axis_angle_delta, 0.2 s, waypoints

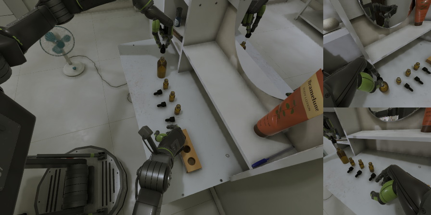R 499 55 55, -19 64 -74, 96 29 0, 17, tips 15 24 124, 15 69 125, 6 43 74, -10 40 66, -22 39 60. L 552 369 176, -2 -36 -93, -100 6 0, 0, tips 15 -36 124, 16 -58 126, 6 -43 73, -10 -40 64, -21 -39 58. Base. Camera 428 -161 594, 13 50 -86, 98 -19 4

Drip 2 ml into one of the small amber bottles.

right position: 0.0 0.0 0.0; thumb: 0.0 0.0 0.0; index: 0.0 0.0 0.0; middle: 0.0 0.0 0.0; ring: 0.0 0.0 0.0; little: 0.0 0.0 0.0
left position: 0.0 -0.1 4.8; rotation: 0.18 -0.98 0.03 0.7; thumb: 0.0 -0.2 0.0; index: 0.0 0.1 -0.1; middle: 0.0 0.0 0.1; ring: 0.0 0.0 0.0; little: 0.0 0.0 0.0
base: 0.0 0.0 0.0
